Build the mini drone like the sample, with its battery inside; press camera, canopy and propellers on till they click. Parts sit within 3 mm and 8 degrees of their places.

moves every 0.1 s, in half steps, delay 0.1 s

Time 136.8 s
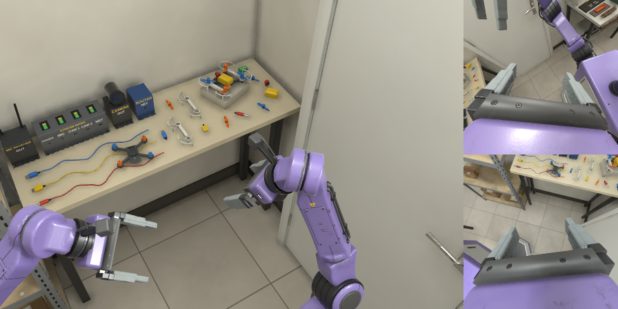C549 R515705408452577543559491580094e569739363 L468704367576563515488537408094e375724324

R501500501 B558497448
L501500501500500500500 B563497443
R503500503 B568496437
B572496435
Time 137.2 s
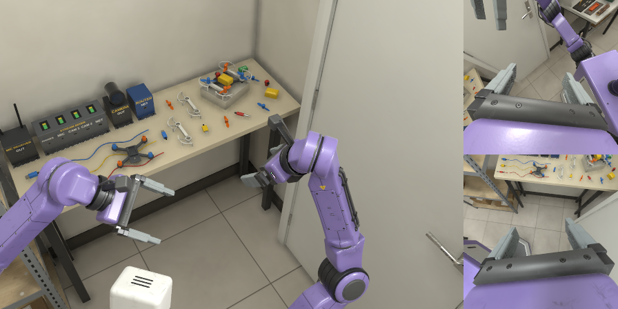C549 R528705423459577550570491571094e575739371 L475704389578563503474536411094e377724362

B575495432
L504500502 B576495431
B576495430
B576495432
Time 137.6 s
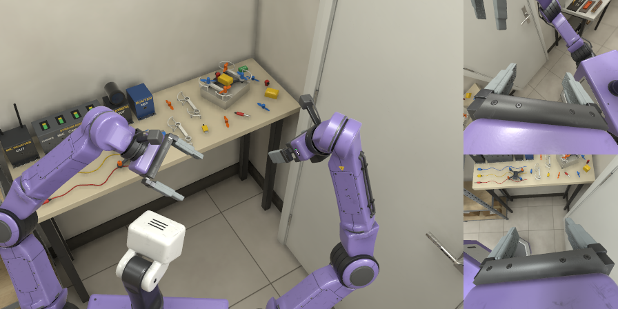C549 R548705439469577557582491556094e583739379 L489704416577563488457537417094e388724409

B574495433
B572495436
B567496440
B562496445
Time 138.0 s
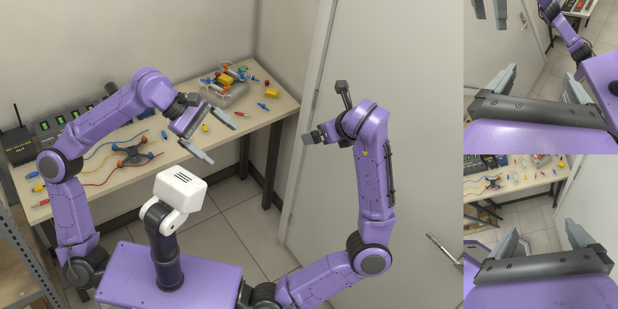C549 R570705452480577561591491540094e593739385 L508704440573563474443536427094e407724450

B556497450
B550497456
B542498464
B533498470
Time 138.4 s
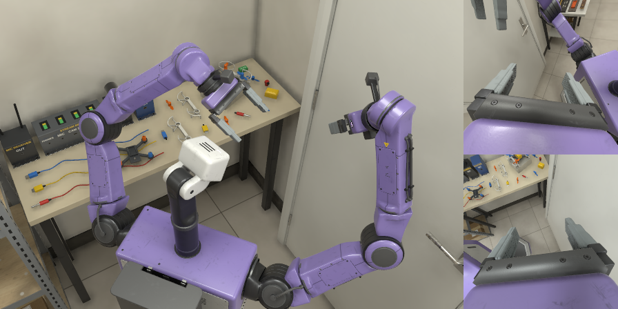C549 R588705458489577563596492527094e601739389 L525704455569563464433536436094e424724478

R497498497 L496498496 B524499479
B516499486
R494498497 L493498495
B503499502
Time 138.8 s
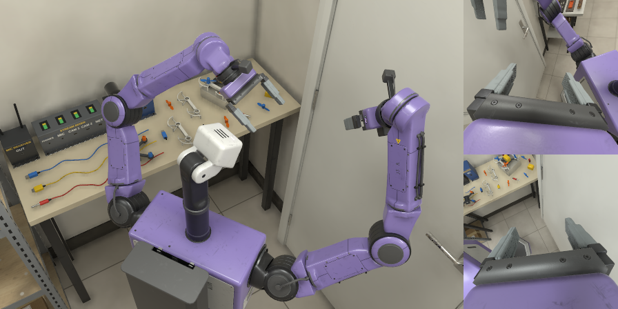C549 R595705460492577564597492522094e603739390 L532704460567563460429536439094e431724487

B502499510
B505499519
B508499529
R501502507 B511500539
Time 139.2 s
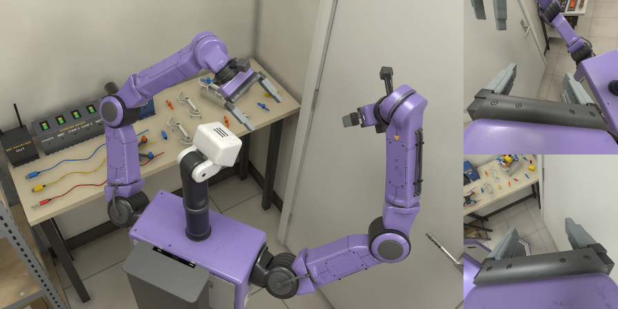C549 R593705464490576564596491525094e604739397 L530704462568563463432537437094e428724486

B513500548
L497500503 B515500557
R496498501 B517500563
R497498500500498500500 B519501572
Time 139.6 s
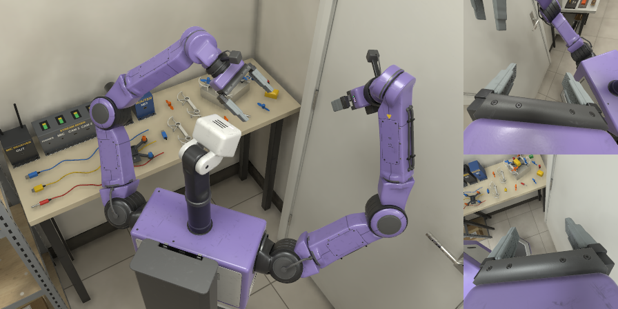C549 R586705484482577562593491537094e606739420 L523704473572563471440537429094e418724483

B520501579
R497500503 B522501584
L497500503 B523501588
L497500500 B524502593
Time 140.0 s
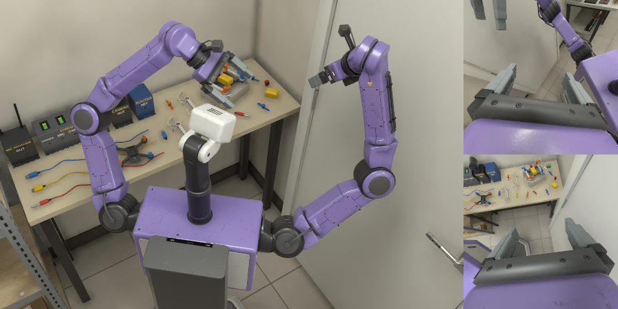C549 R570705510470577557583492555094e602739453 L511704488577563486456536418094e406724476

R499500501 L497500500500498500500 B524502597
B525502597
B526502597
B526503598
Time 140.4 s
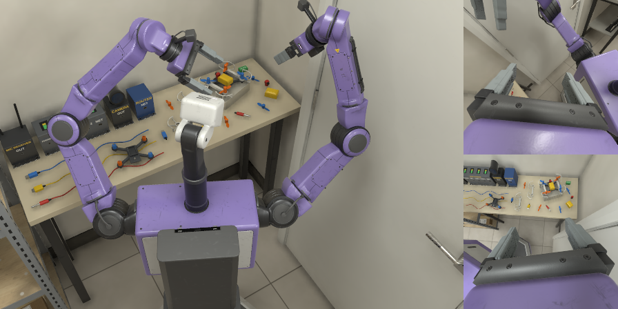C549 R543705538457577548567492574094e588739490 L491704501578563506478536410094e392724463

B525503597
B524503593
B524502588
B523502584
